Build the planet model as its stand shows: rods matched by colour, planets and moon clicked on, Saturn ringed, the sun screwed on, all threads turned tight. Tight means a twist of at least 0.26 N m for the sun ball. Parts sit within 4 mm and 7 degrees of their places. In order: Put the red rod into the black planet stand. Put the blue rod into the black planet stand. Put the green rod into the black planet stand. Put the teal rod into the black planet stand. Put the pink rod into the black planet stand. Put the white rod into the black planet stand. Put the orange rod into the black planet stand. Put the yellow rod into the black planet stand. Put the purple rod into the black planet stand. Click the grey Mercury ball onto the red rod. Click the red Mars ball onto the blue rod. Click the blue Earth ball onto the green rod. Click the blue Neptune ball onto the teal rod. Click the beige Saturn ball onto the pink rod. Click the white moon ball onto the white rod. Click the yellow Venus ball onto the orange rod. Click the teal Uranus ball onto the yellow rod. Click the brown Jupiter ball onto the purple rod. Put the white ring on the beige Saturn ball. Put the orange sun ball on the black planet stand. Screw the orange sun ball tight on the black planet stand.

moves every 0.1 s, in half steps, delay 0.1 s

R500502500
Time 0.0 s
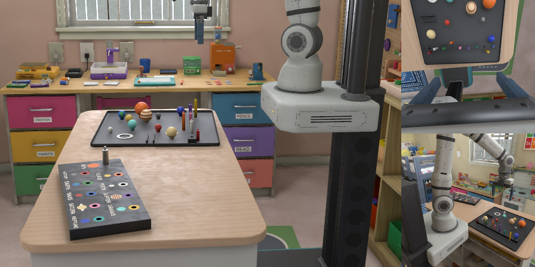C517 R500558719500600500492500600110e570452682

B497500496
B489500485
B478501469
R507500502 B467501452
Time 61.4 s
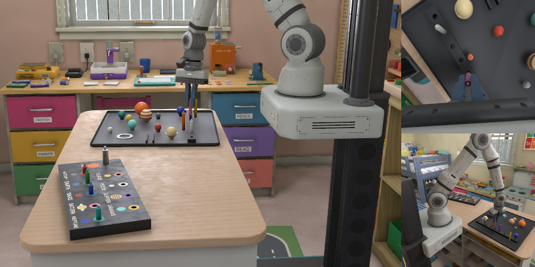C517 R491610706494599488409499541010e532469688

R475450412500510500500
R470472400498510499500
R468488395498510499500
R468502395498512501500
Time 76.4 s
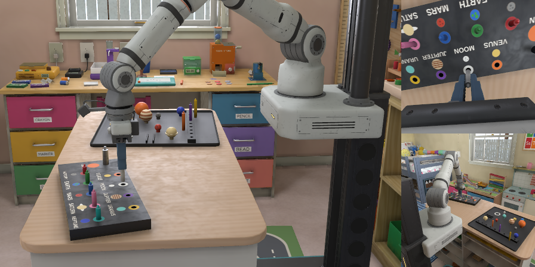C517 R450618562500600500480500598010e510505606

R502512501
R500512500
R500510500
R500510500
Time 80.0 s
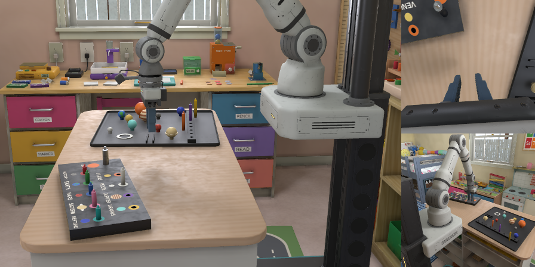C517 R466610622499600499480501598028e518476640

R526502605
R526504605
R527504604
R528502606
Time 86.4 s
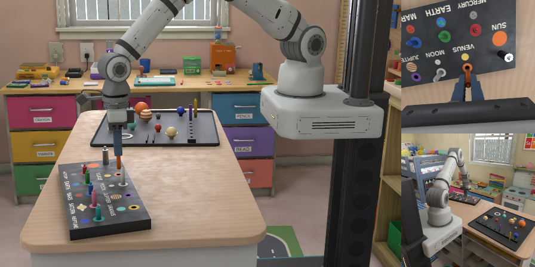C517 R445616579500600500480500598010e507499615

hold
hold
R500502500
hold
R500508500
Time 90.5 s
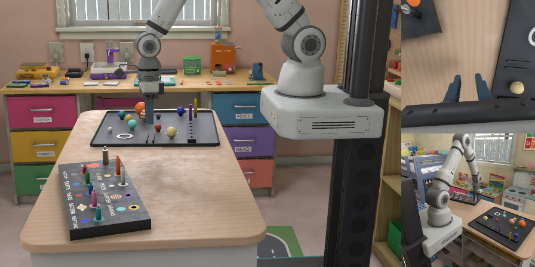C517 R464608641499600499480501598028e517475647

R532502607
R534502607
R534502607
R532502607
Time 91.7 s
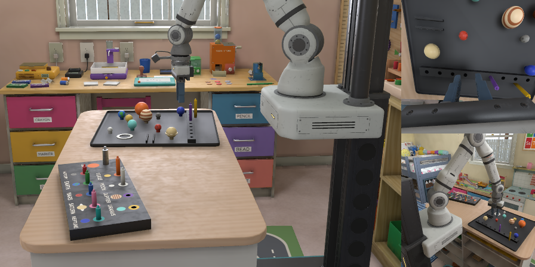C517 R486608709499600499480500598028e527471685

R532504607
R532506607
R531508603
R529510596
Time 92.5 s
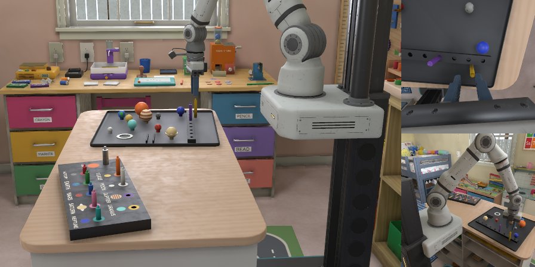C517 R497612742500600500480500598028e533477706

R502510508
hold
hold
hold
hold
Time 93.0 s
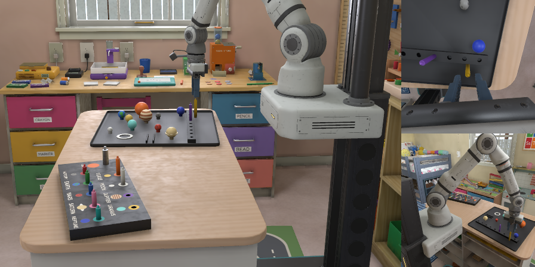C517 R497613743500600500480500598028e532478707

hold
R499516498
R499532498500498500500
R500544500
R500544500
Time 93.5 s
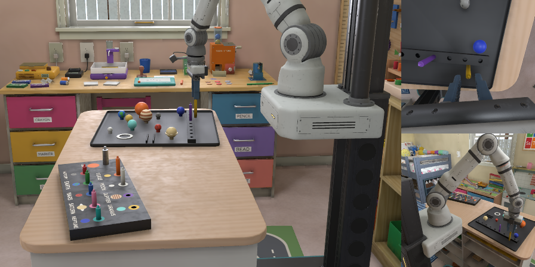C517 R497619743500600500479500598028e530481709

R502532499
R500520500500500500473
R500508500500502500500
R500504500
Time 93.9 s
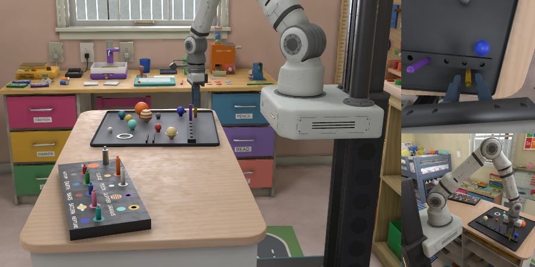C517 R497623743500600500479500598021e528484711

hold
hold
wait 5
R500500500
R500492500
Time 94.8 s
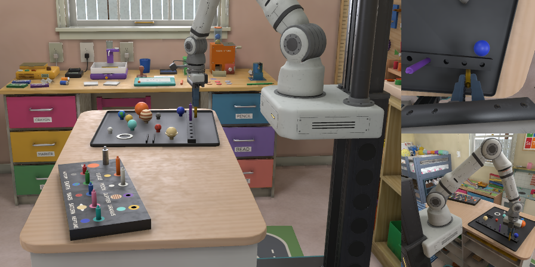C517 R497623743500600500480500598010e528484711

R500478500
R501454496
R499434488
R496420470
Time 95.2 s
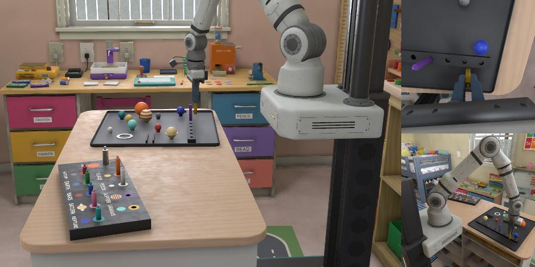C517 R497616742500600500480500598010e532478707

R491418451
R487430429
R485448413
R484470401
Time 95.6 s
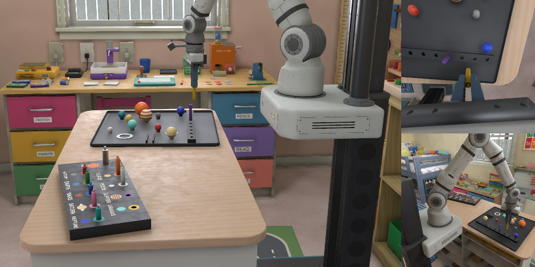C517 R495600730500600500480500598010e538467692

R485486394
R484500392
R482506393
R482510393
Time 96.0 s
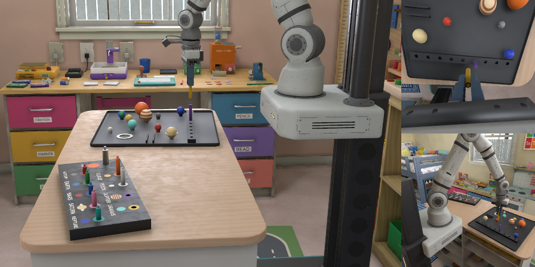C517 R491597708500600501480499598010e538463681

R482510393
R484510392
R482510393
R482512393
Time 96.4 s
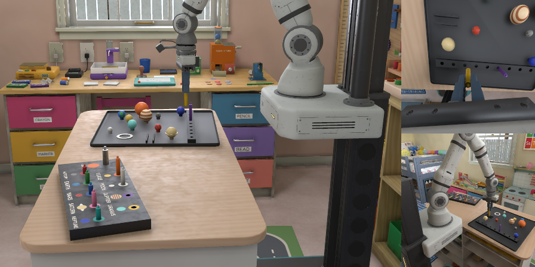C517 R488598686500600501480499598010e536463670

R482512393
R482510393
R482510393
R482512393
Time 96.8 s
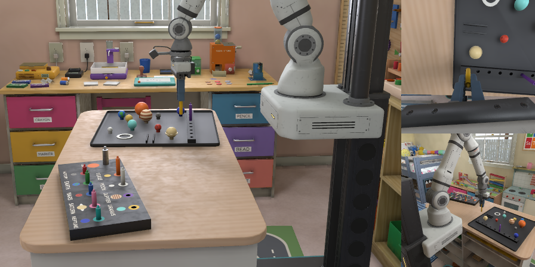C517 R484600663500600501480499598010e532464659

R480512392
R480510392
R482510391
R482510393
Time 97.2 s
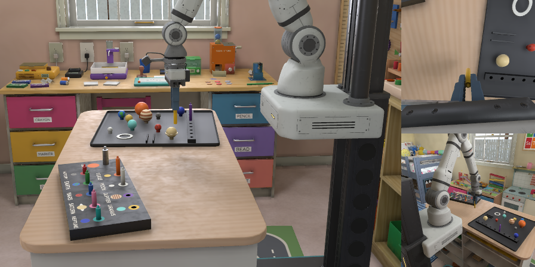C517 R480602640500600501480499598010e529466647

R482512393
R480510392
R482510391
R482510393
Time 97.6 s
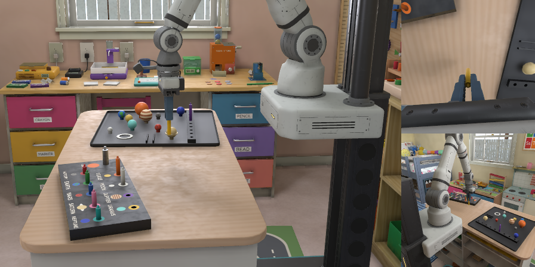C517 R476603617500600500480500598010e526471635

R482510393
R482510393
R482510393
R485510394
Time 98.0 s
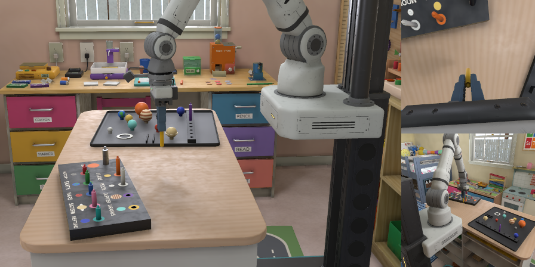C517 R472605592500600500480500598010e523477623

R484510392
R482510393
R482510393
R482510393
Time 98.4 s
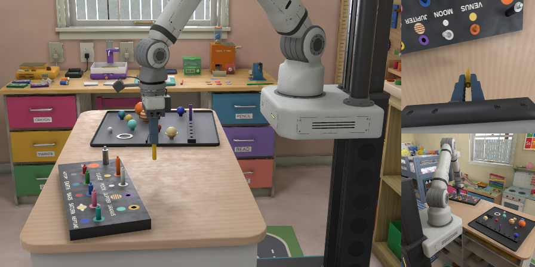C517 R468607572500600500480500598010e521486611

R484510392
R483512395
R483514395
R484516399
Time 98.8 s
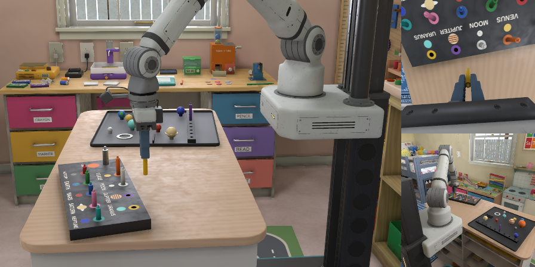C517 R464609546500600500480500598010e519499599

R486518407
R488522424
R492524444
R494522469
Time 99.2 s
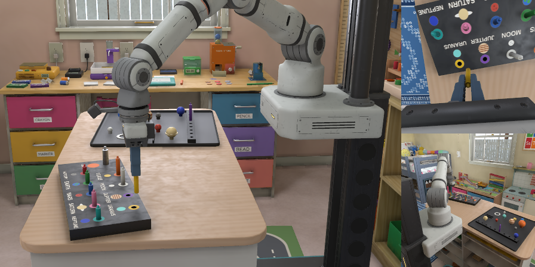C517 R462612531500600500480500598010e518514590

R498518484
R498512494
hold
hold
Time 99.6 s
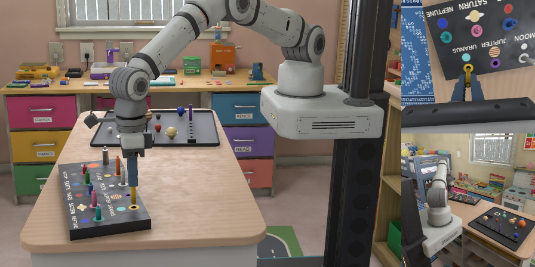C517 R461616528500600500480500598010e518517589

R501500502
hold
R500506500
R500512500
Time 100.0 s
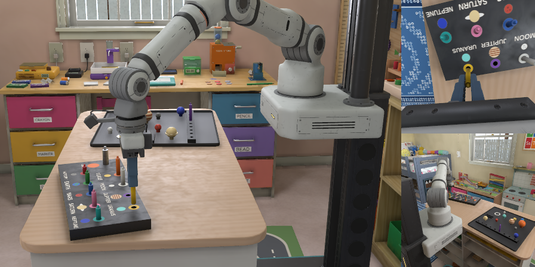C517 R461615528500600500480500598010e518517589

R500512500
R500510500
R501508502
R501510502
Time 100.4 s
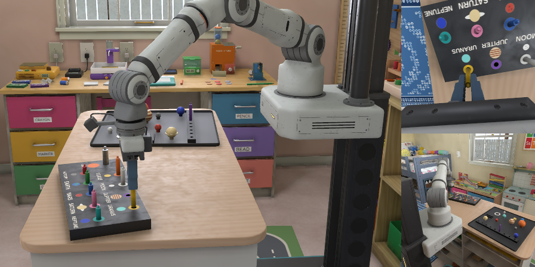C517 R461617528500600500480500598010e517518589

R500514500
R502518499
R500522500
R500526500
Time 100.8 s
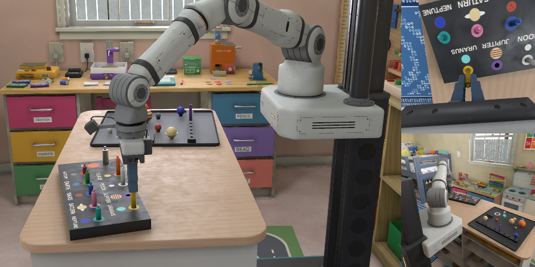C517 R461620528500600500480500598010e517519588

R500532500
R500534500
R500528500
hold
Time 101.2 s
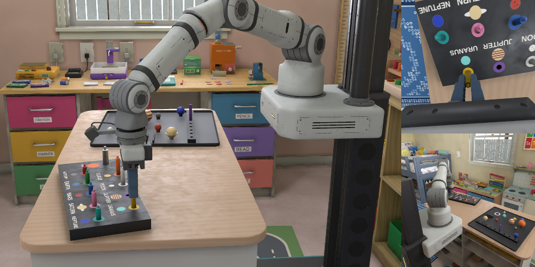C517 R461622528500600500480500598010e516522588

hold
R500512500500500500514
R500504500
R500500500
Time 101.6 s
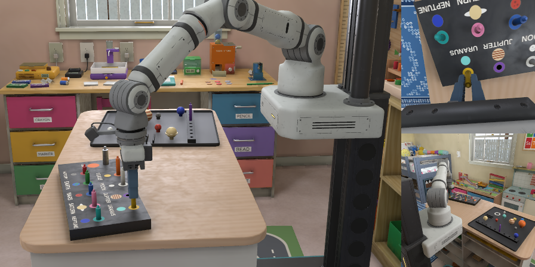C517 R461623528500600500480500598024e517521588

hold
hold
R500500500
R500490500
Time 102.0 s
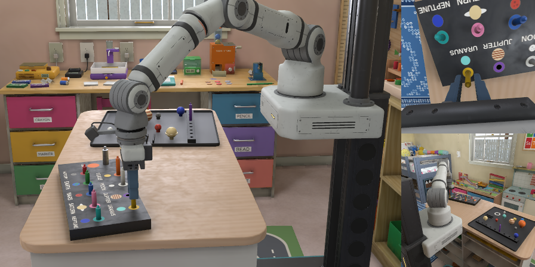C517 R461622528500600500480500598024e517521588

R501478502
R502462506
R502450514
R506448540
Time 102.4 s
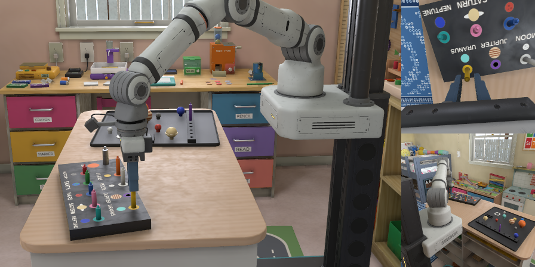C517 R461614529500600500480500598024e518515590

R512458569500500500503
R514470593
R515482606
R519492611
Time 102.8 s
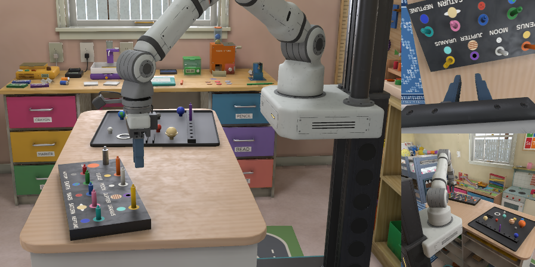C517 R464607547499600499480501598027e520497600

R519498611
R517500611
R516502609
R518502609
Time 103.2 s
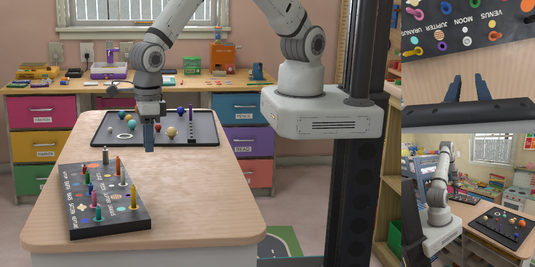C517 R468607571500600499480501598027e522485612

R519502611
R517502611
R516502609
R516502609
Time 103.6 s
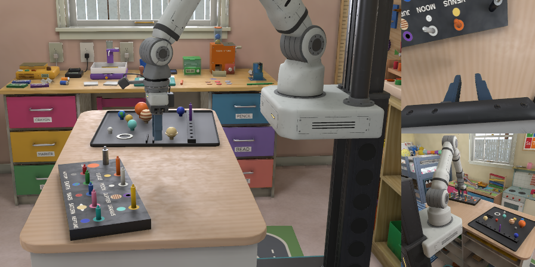C517 R472607597500600499480501598027e523477624

R518502609502500499500
R519502611
R517502611
R516502609
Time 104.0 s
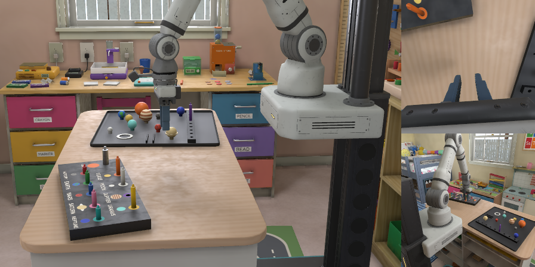C517 R476607618500600499480501598027e524472636

R516502609
R516504609
R516502609
R519502611
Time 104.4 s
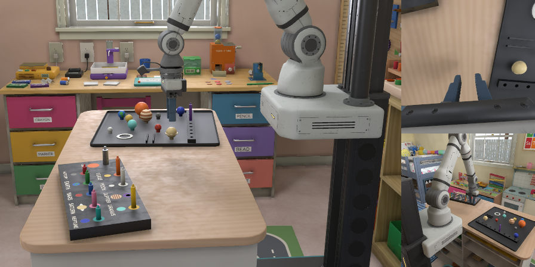C517 R479607641500600499480501598027e525469649

R517502611
R517502611
R516502609
R516502609
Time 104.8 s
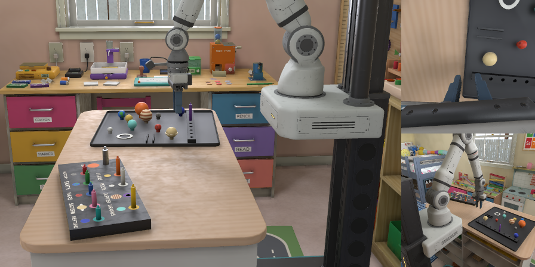C517 R483607664500600499480501598027e527467662

R516502609
R517502611
R515504612
R515504612
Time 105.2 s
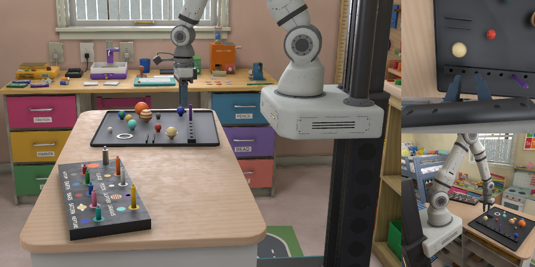C517 R488607691500600499480501598027e529467675

R514504610
R516508608
R514512600
R512516584
